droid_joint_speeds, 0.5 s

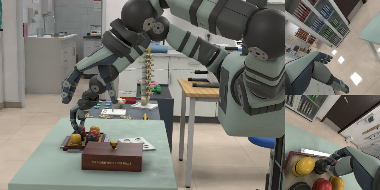R joints 123 -1 5 84 27 -8 28, 619 -262 62, -1 -1 -100, 79 -61 0, 8, tips 13 29 104, 20 49 105, 5 50 105, -8 34 55. L joints 166 61 41 102 73 -15 -54, 467 378 308, 0 0 -100, -100 0 0, 81, tips 13 10 103, 18 -89 104, 3 -89 105, -11 -90 102. Torso joints 675. Base. Camera 330 1215 482, 3 -98 -19, -100 -4 3

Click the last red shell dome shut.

[0.05, 0.19, -0.13, -0.01, -0.12, 0.02, -0.18, 0.89, -0.002, -0.022, 0.008, 0.003, 0.013, 0.005, 0.000, 0.011, 0.005, 0.000, 0.000, 0.003, 0.02, 0.02, 0.00, 0.01, 0.01, 0.00, -0.01, 0.00, 0.000, 0.000, 0.000, 0.000, 0.000, 0.000, 0.000, 0.000, 0.000, 0.000, 0.000, 0.000, 0.001, 0.001, 0.000, 0.000]
